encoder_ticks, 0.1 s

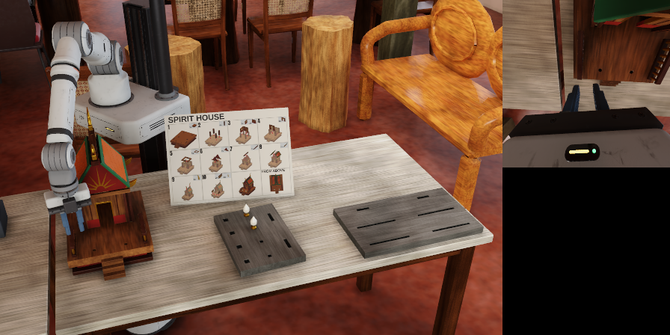R joints -40 57 72 0 50 157, 573 439 158, 1 2 -100, -89 45 0, 25. Torso joints 608. Base. Camera 1241 1605 1105, -66 -54 -52, -62 79 -2
1588,2698,2862,2052,2616,3834,25,608,0,0,2048

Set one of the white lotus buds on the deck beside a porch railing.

1561,2698,2822,2058,2649,3744,25,608,0,0,2048
